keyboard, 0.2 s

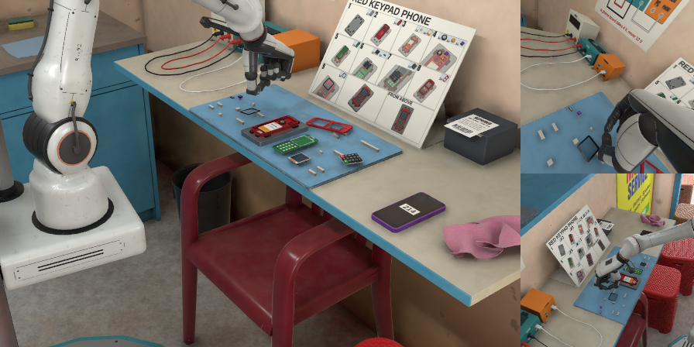R -13 734 1725, -6 100 1, 51 2 86, 0, tips 24 53 156, 27 77 157, 9 62 97, -14 58 86, -30 57 78. Base. Camera 791, -1 49 87, 100 2 0

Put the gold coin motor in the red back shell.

> d19 r1 s38 k1 e7 j1
